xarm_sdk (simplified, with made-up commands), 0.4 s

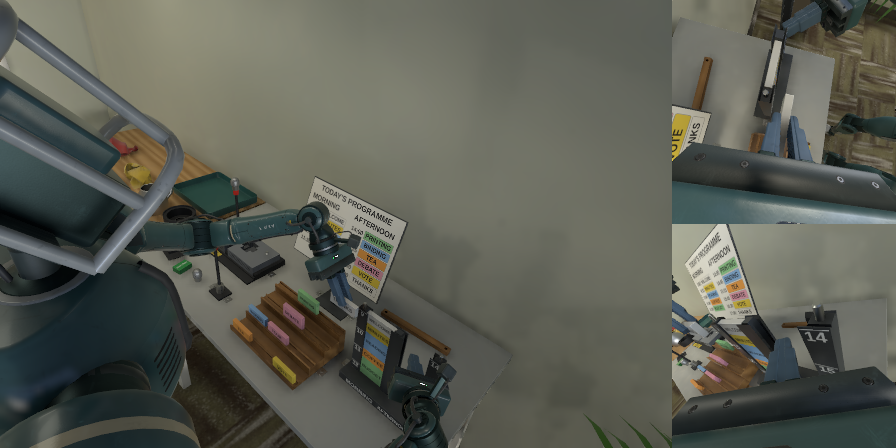R 594 -60 198, 56 78 -28, 76 -62 -20, 0. L 519 122 256, 16 -52 -84, -96 -29 0, 11. Base. Camera 135 -445 897, 44 72 -54, 87 -48 6
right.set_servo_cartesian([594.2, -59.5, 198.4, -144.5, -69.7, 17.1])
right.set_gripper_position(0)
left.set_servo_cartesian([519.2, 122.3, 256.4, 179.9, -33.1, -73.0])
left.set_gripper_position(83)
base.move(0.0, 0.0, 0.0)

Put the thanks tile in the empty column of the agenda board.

right.set_servo_cartesian([594.1, -59.6, 198.4, -144.5, -69.7, 17.0])
right.set_gripper_position(7)
left.set_servo_cartesian([553.7, 33.1, 287.1, 180.3, -33.5, -73.2])
left.set_gripper_position(0)
base.move(-0.1, -0.2, 0.0)
